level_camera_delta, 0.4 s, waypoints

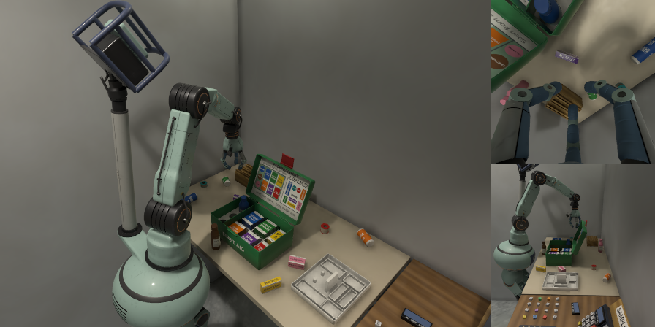R -59 758 1254, 4 100 4, -79 1 61, 41, tips 0 -29 146, 25 14 147, -25 14 146. Base. Camera 962, -1 51 86, 100 1 0

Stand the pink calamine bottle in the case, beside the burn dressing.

R620499611504480493501t500500500i500501500m501500500
